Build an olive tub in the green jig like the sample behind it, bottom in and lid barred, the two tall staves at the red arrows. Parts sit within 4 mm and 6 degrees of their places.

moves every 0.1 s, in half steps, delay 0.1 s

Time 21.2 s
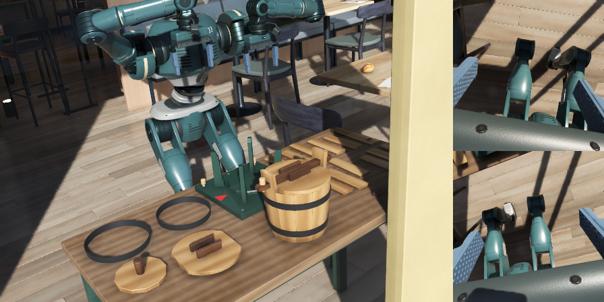C524 R465604638500600500413500450110e391560636 L522623693500600499414500449110e577583742

hold
B503498501
B511493502
B521487505
B532480507
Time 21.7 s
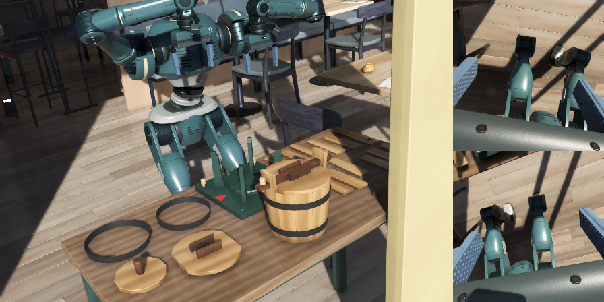C524 R466603635500600500414500450110e391560633 L522622690500600499414499449110e577583740

B541474509
B548470511
B553468512
B555466512
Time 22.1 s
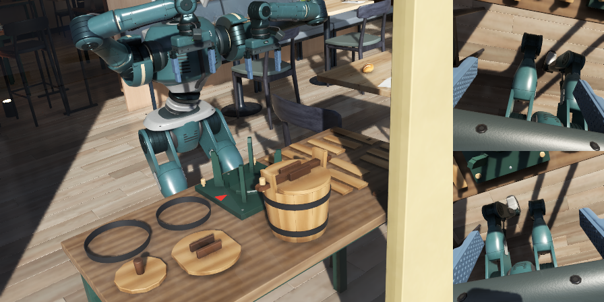C524 R468603617500600500415500448110e394560613 L523622674500600499415500447110e576583724

B555466512
B553467512
B548470511
B542474510
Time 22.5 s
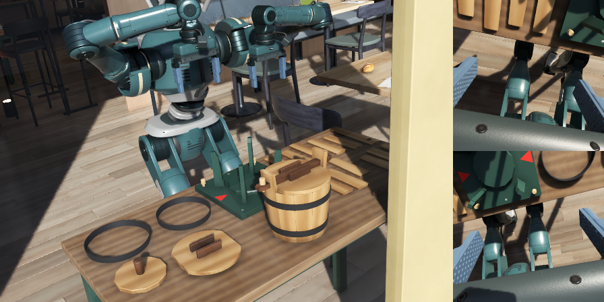C524 R472604587500600500417500444110e398560583 L525623646500600499418500443110e577583701

B533480508
B524485506
B513492503
hold
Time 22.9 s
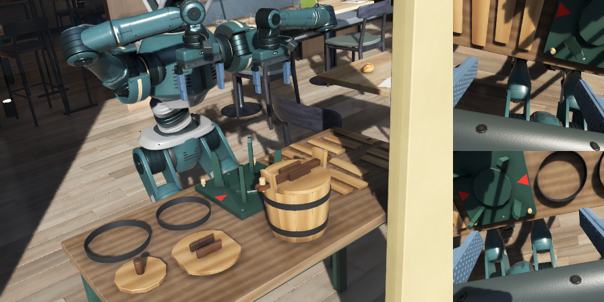C524 R475604572500600500418500442110e401560564 L527623632500600500419500441110e577583687

hold
hold
hold
hold
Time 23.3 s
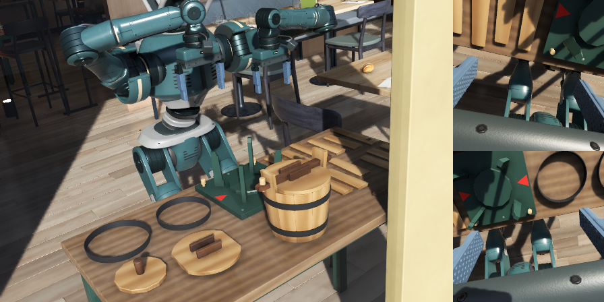C524 R475603573500600500418500442110e402560563 L527623632500600499419500441110e577583686

hold
hold
R489518508517510492460 L503518477489490515460
R479538519538520484460 L504538452476478532460
R472548532560534475460 L503546426461464551460
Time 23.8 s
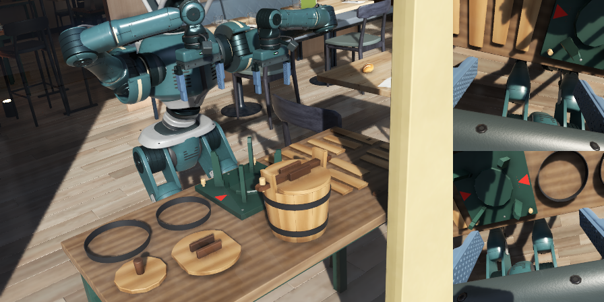C524 R475605573502600504417504445109e400562563 L527624630496600496421495439110e578585687

R472546543574546471460 L502540410452454563500
R474534544580556471460e384588512 L501520408449446570500
R481516539580560473460 L501496416452444573460e493546575
R488498529579564478460 L505470425457442576460e491530567
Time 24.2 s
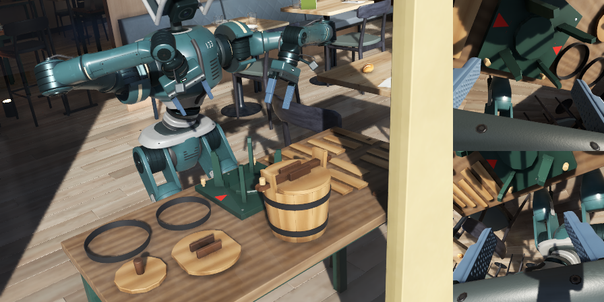C524 R469614581530583546410540485073e378580561 L528632613463584460455446429100e579599702

R491488518578564484460 L511454434464442581462
R494480501579566488500 L519442443470444584500
R497476484580566490500 L533434450475444585500
R496476470578564492500 L545432460479446586500
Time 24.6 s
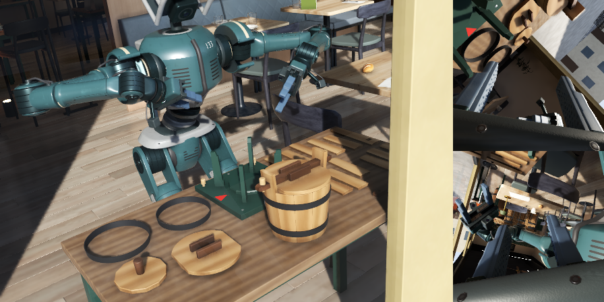C524 R467612585566544561425541552037e358594571 L530624599451541423524421443064e578605713

R493478457579564496500 L555436468482450590500
R489484445581562498500 L564444474484454591500
R484492434583562497500 L574452481485454593500
R479504427584560499500 L582464489486456593500
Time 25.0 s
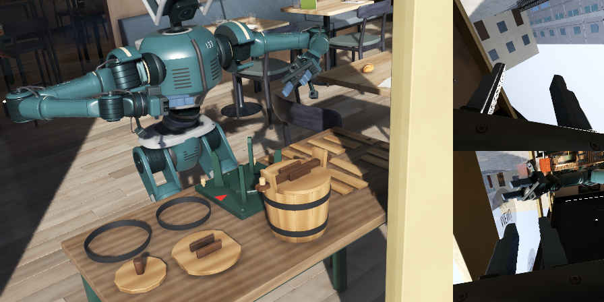C524 R465608576592510537463498593024e345601585 L541610592470502405584452473053e577605716

R472512424584556499500 L585478499488458592500e500502500
R468524423585554499500 L587492505489460594500
R463536422587554498500e479514547 L586504511487460595500
R458550427587552498500e486510540 L583522518487460595500
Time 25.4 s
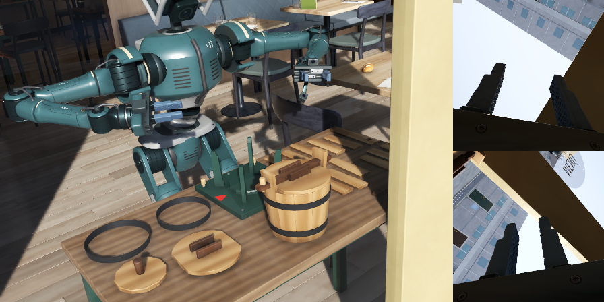C524 R459610560600498497502440580024e339604597 L559605591507484401598518504053e577605716

R455558432589550496500 L580536522487460595500
R455572440591550495500 L571552528489460594500
R455578448589548496500 L562566534488460592500
R455586460589548494500 L552578542488458592500
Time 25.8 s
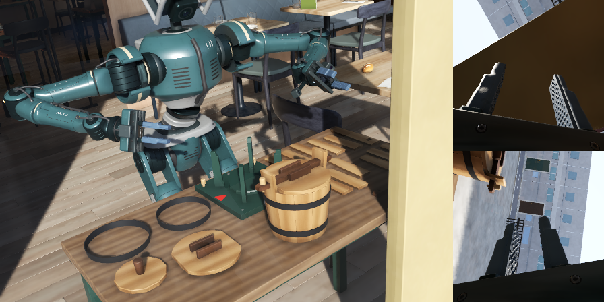C524 R450623545592510461520404521024e336605604 L576612596544493410559577523053e577608715

R457592470591548494500 L541586549488456592500
R462594483591548495500 L525594554490452592500
R464598493591548495500 L511602561492450589500e500506498
R470598504589550498500 L493606567494448589500e500500502
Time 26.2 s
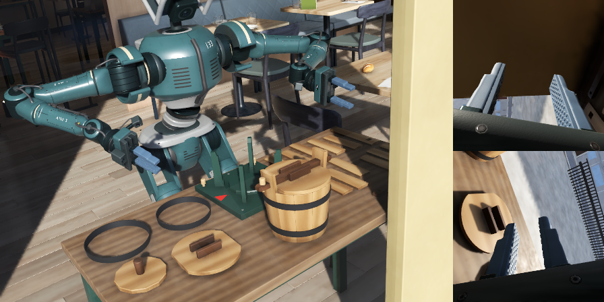C524 R441642539576539447510413451024e336604604 L585630606565524428488597522053e577611715

R474596514590550500500 L479604574497446586500
R481588524589552504500 L462602581501442585500
R484582532586554509500 L446598587505440585500
R489570535583556516500 L432588594511438582500
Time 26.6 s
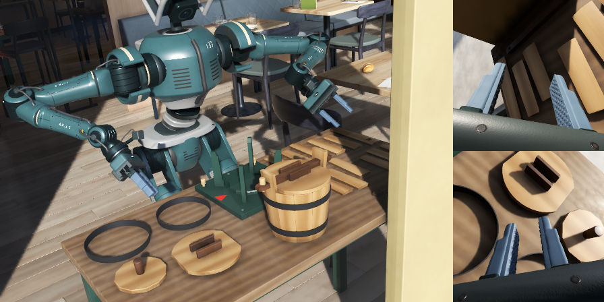C524 R435662542557571459482462409024e339604597 L581653622561564453428569501053e576612717

R491558537580560522500 L419578601516436578500
R495538534574564532500 L408562607522434577500
R497518527565564540500 L405546605525438570500
R500500518547554539500e569482427 L418528588524450556500
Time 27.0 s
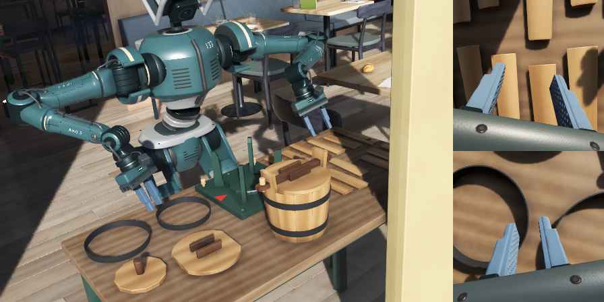C524 R433675549531594488443508418024e348602581 L564669643529594483409521464053e574611722

R502490510529540533500 L440514565518464539500
R500492502514522520500 L468506535511480522500
R500498500 L488504511
hold
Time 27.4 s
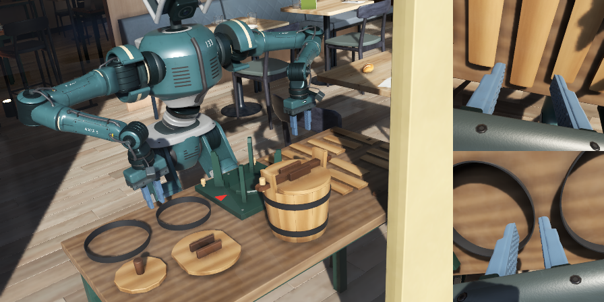C524 R433674552508599506419510442024e360599570 L551673657501600500419500441053e572607728

hold
R500524500 L502524502
R500550500 L503548504
R500564500 L501560504
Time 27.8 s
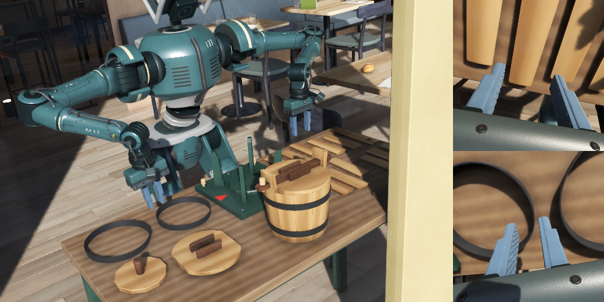C524 R433675552508600506419510442024e360599569 L551675657500600500419500441053e572608728

R500562500e516508487 L500560502500502498500
R500556500e518504486 L500554500
R502544498498500498476 L500542500500500500460
R500524500 L500524500500500500460
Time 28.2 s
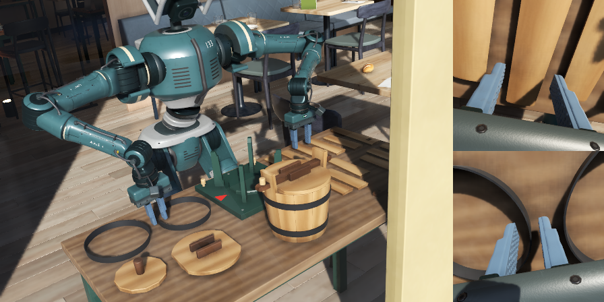C524 R433689552508600506419510442024e364601567 L551688658501600500419501442053e572613726

L500508500500500500460
L500500500500500500460
hold
hold
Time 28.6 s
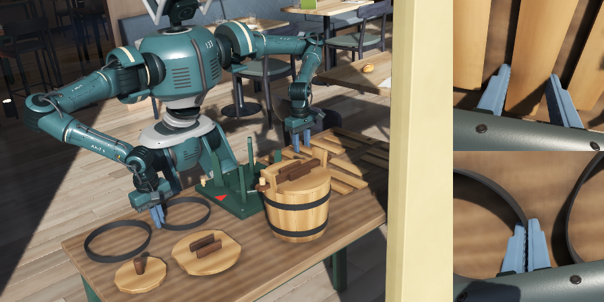C524 R433692552508600506419510442002e364602566 L551691658501600500419501442040e572614726

R500498500 L500498500
R502480500 L500482500
R504452501 L500462500
R507418503 L500438500
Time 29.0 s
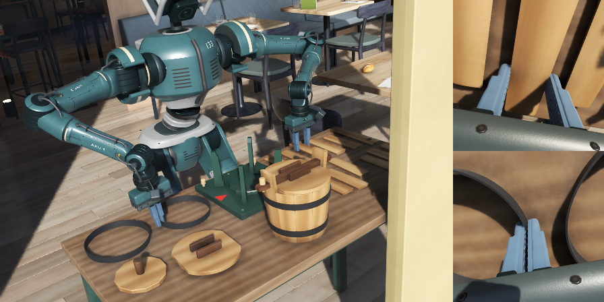C524 R433689552508600505419510442002e364602566 L551688658501600500419501442040e572613726

R507394505 L502418498
R514382507 L500402492500504500500
R524380516 L497394486500508500500
R547394529e525468483 L495394476502512500500e515482474
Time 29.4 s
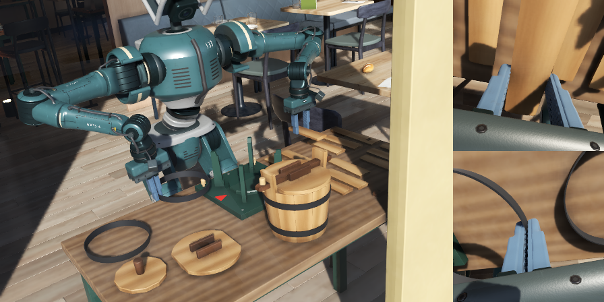C524 R436666553508600505419510442002e360598569 L551670657501600500418501443040e572608728

R572414542e554460464 L495396466502516500500e521488453
R593448554e582460452 L495402454500522500500e523498434
R607476562502500500500 L493406444500528500500
R611494565 L491410437500532500500
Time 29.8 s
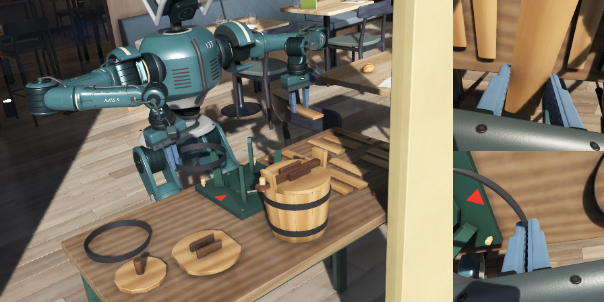C524 R452651563507600505419509442002e370591563 L549648649501600500411501455040e576606719

R611500565 L490412433500534500500e516478399
R607502564 L488414431500534500500e511452406
R600506557 L488418433500534500500e502432420
R572524542 L489422437500532500500e497428435
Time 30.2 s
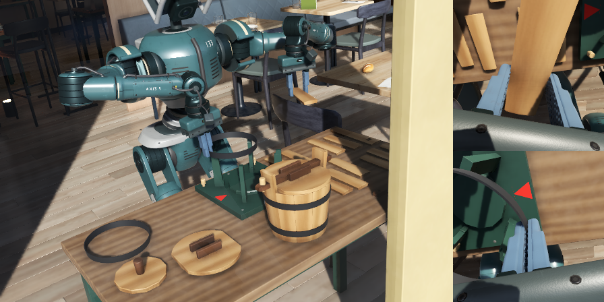C524 R475651576507600505419509442002e396585554 L547629635501600500402501478040e580601699

R544542524 L492428442500528500500e489424445
R519552510 L493444455500520500500e488436464
R507548503 L494462469498514500500e489454478
R502530500 L497482484498508500500e494478489
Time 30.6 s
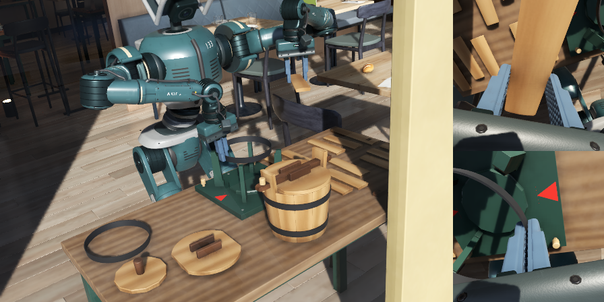C524 R483659581508600506419510442002e410588553 L545615624500600501400500496040e578586687

L499494494
hold
hold
R500518500
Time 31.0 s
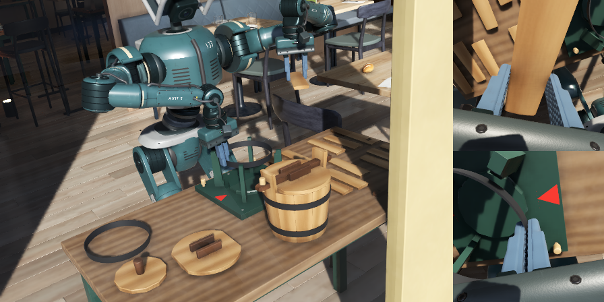C524 R483662581508600506419510442002e410590553 L545614622500600500400500499040e577583685

R500542500
R498562500
R498568500e510528498
R500560500
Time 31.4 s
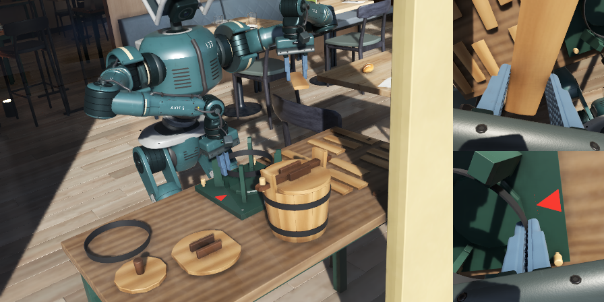C524 R483672581508600506419510442002e411594552 L545614622500600500400500499040e577583685

R500546500
R500530500
R500518500500500500516
R500508500
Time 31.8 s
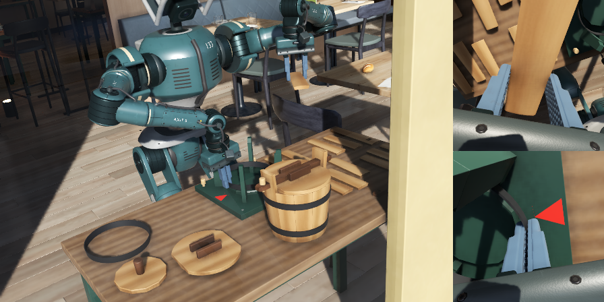C524 R483681581508600506419510442002e414599552 L545614622500600500400500499040e577583685

hold
hold
R500496500
R500478500
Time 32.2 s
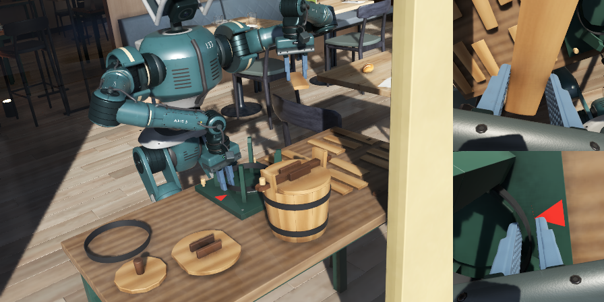C524 R483682581508600506419510442018e414599552 L545614622500600500400500499040e577583685

R497456496500500500506
R481434488
R461426478
R430448457e406470507
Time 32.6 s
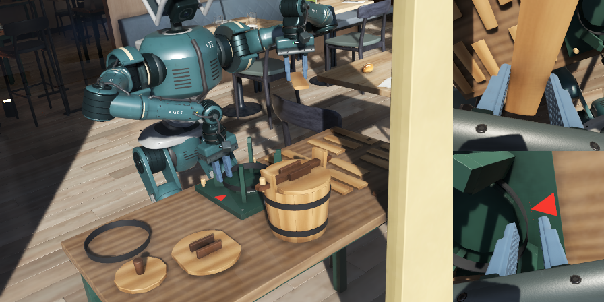C524 R481671579508600505419510442024e410595552 L545614622500600500400500499040e577583685

R404478442e383488516
R392496434e371504527 L500500500
R392498432500500500500e379512537
R392498434e385512546
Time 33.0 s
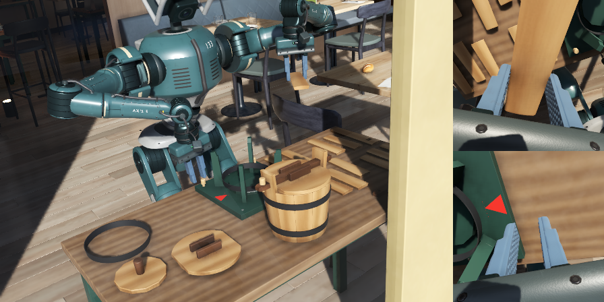C524 R460666567508599506419510443024e387592556 L545614622500600500400500499040e577583685

R392498434
R392498432
R392498432
R392498432
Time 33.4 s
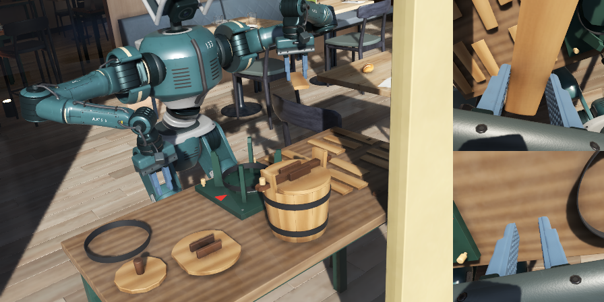C524 R440665554509599506419511443024e364596567 L545614622500600500400500499040e577583685

R392498432
R394498432
R392498432
R394498432
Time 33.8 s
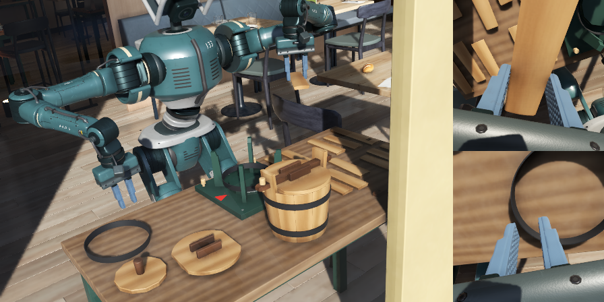C524 R414665538509599506419511443024e351600578 L545614622500600500400500499040e577583685

R394500432
R402514439
R416530448
R446544466
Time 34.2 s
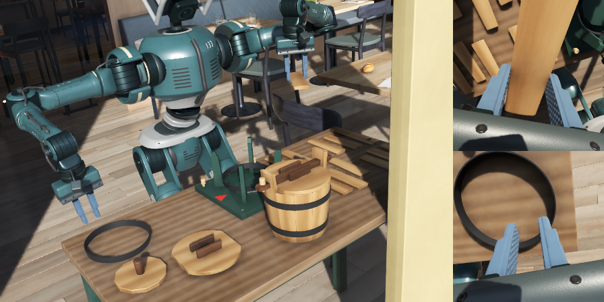C524 R392666525509599506419511443024e347601583 L545614622500600500400500499040e577583685

R476546484
R495530495
R500512498500500500500
hold
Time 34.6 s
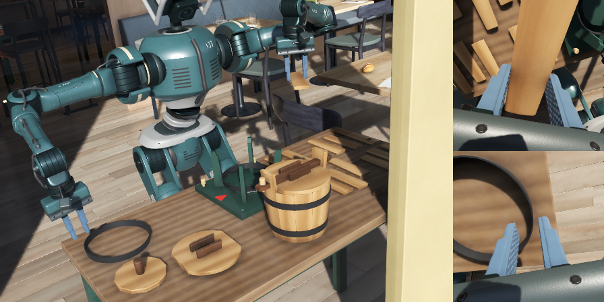C524 R387674522508599506419510443024e347601582 L545614622500600500400500499040e577583685

hold
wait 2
R502498500
hold
hold
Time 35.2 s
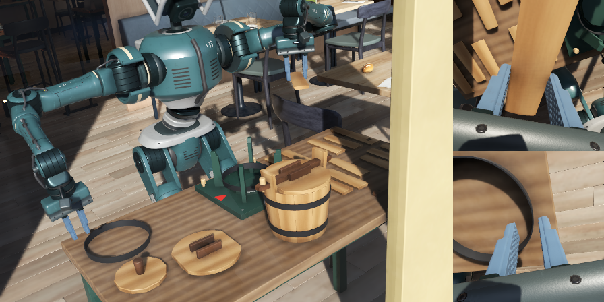C524 R387674522508599507419511443024e347601582 L545614622500600500400500499040e577583685

hold
R502524502
R503550504
R501562504500500502500
R500560502
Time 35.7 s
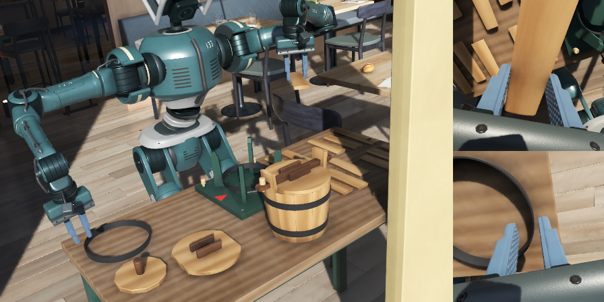C524 R388679522508599507419511443024e348601581 L545614622500600500400500499040e577583685

R502554500
R500544500500500500476
R500526500
hold
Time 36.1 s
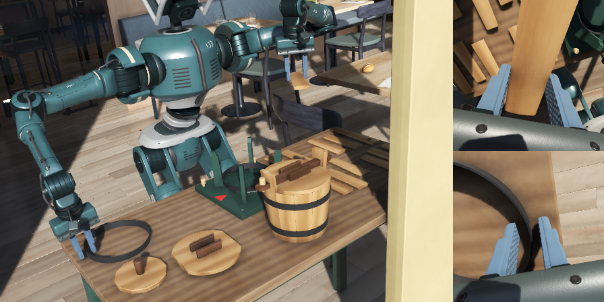C524 R388691522507599507419510443021e351602578 L545614622500600500400500499040e577583685

hold
hold
hold
R500498500
R500478500
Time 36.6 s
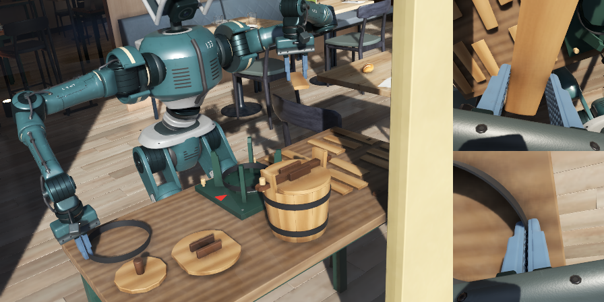C524 R388692522507599507419510442002e352602577 L545614622500600500400500499040e577583685

R502452502
R517424511
R535408521
R563414538
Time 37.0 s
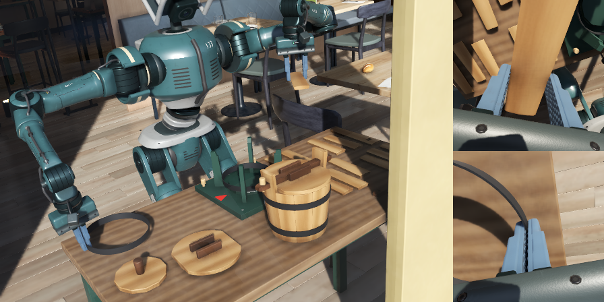C524 R388685523507600507419509442002e349602580 L545614622500600500400500499040e577583685

R587430554
R596440560
R598444561
R601444563
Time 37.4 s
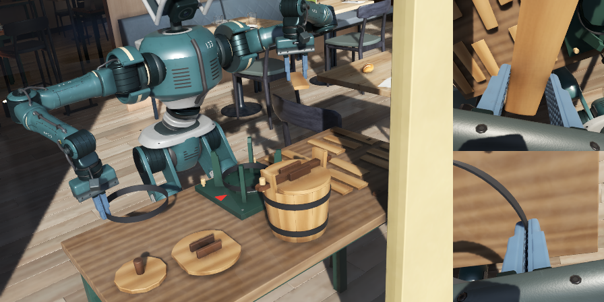C524 R405667533507600506419509443002e348601581 L545614622500600500400500499040e577583685

R601446563
R603452562e540480457 Le500500502
R605460564
R606468566
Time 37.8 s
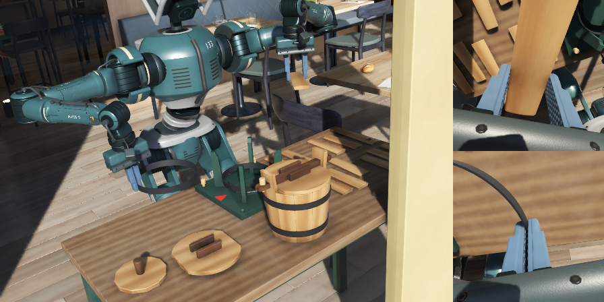C524 R427655546507600506419509443002e355598574 L545614622500600500400500499040e577583685

R608480568
R610488567e589476445
R610496567e600474449
R608498568e607478455
